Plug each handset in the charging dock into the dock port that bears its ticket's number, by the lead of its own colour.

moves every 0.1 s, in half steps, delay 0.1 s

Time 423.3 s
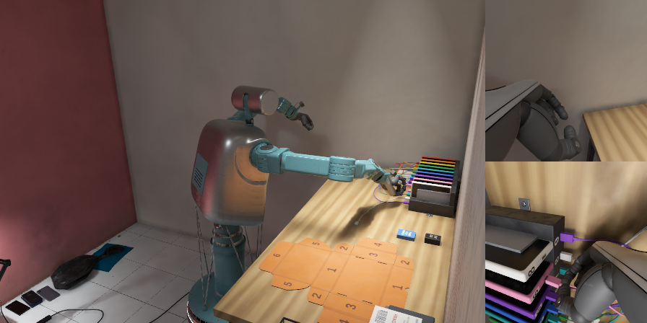C520 R672681654592500539500600500000t517539606i519550607m507543572e584633586 L584640749558579480467500406006t518468607i518438608m506457574e517611799

R504500497502500505500m500500497
R506500497506502510500t503513492m500500497e501486503
R508500493507502513500t503516490i503485489m500500497
R509502491507500513500t504518488i504483487m500500497
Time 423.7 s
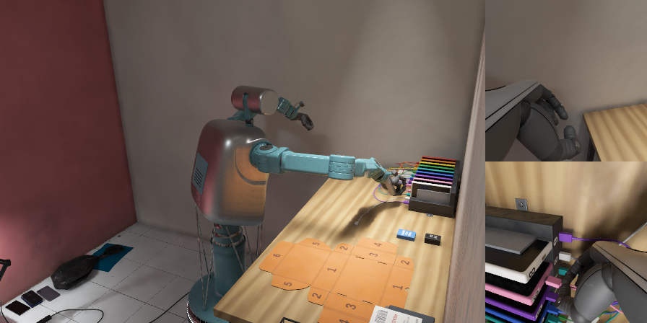C520 R673681654592504539495600503000t517540606i519550607m507543568e584632587 L584640749558579480467500406006t518468607i518438608m506457574e517611799

R513502489507500513500t504520486i505481485m500500497
R514502487504502509500t504523484i505480483m500500497
R516502488t505525481i506478480
Rm500501498
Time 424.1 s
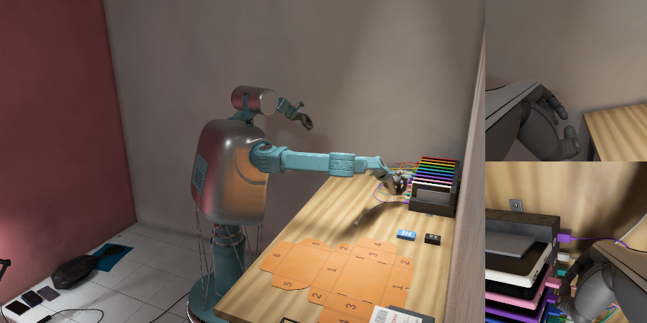C520 R673681653591509539487599507000t517541606i520550607m507543564e585630588 L584640749558579480467500406006t518468607i518438608m506457574e517611799

R513500489
hold
Rm500501499
hold
R509502491495500493500
R500502496488500480500
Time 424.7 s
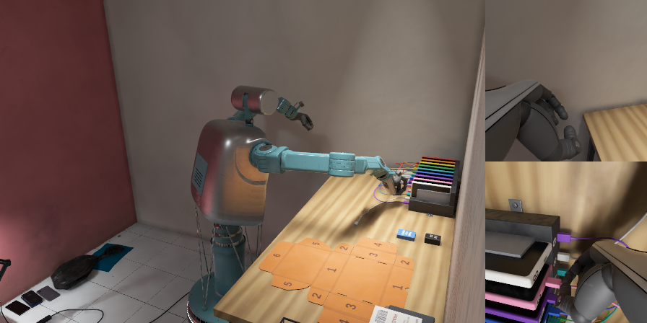C520 R673681653592509539488599506000t517541606i520550607m507545563e585630588 L584640749558579480467500406006t518468607i518438608m506457574e517611799

R497500501488500476500t504522483i505480483m500500501
R497498501494500486500t502512492i502491492m500498503
Rt501499499i500505499m500498509
Rt501494501i499510501m500499506
